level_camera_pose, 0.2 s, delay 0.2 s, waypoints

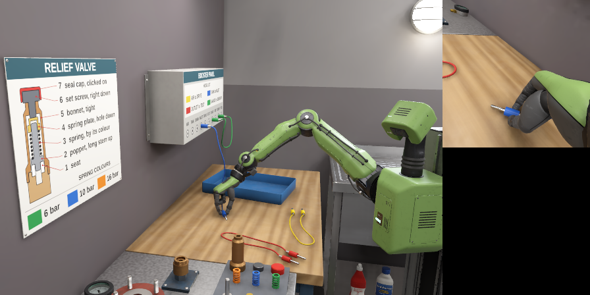R 15 581 1442, 1 98 -21, -97 -4 -22, 3, tips 15 35 124, 16 60 125, 7 45 63, -10 43 56. Base. Camera 599, 0 22 98, 100 -1 0
R504645610501598479403496478003t500500500i500500500m500500500r500500500 B500500500

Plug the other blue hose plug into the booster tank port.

R504643611501598479403496477000t501513496i502488496
